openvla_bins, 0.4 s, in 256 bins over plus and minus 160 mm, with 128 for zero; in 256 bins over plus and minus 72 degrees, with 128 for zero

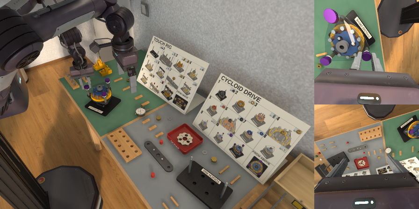R -107 -88 781, 0 73 68, -45 -61 65, 110. L -377 -99 1181, 0 73 68, -95 21 -22, 25. Base. Camera 869, 0 -73 -68

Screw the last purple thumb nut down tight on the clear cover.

128 128 128 128 128 128 255 128 128 129 128 179 175 0 128 128 128
